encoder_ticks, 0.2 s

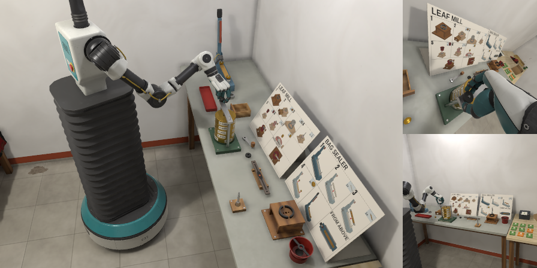R joints 32 3 85 -34 -103 63, 521 -348 224, 1 0 -100, 24 -97 0, 27, tips 14 25 124, 24 66 126, 6 67 125, -10 40 61, -21 39 55. Torso joints 429. Base. Camera -392 -1488 1215, 43 63 -65, 82 -57 0
2412,2078,3017,1657,879,2762,27,14,25,124,24,66,126,6,67,125,-10,40,61,-21,39,55,429,0,0,2048

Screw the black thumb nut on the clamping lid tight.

2344,2129,3147,1815,959,2512,37,15,19,124,24,74,126,6,74,125,-10,40,63,-21,39,57,429,0,0,2048
